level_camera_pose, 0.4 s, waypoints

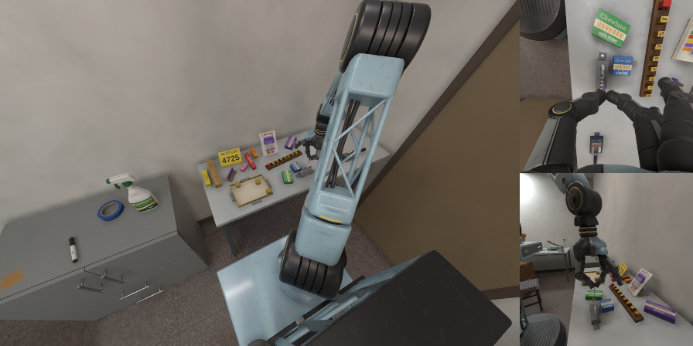R 285 731 729, -5 100 7, -45 -8 89, 0, tips 0 -12 175, 30 96 176, 0 9 178, -30 94 176. Camera 888, 0 77 64, 100 0 0
R571683432495600507455492589000t500500500i500500500m500500500r500500500

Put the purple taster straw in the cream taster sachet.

R574686432496600507459492591000t500507497m500490495
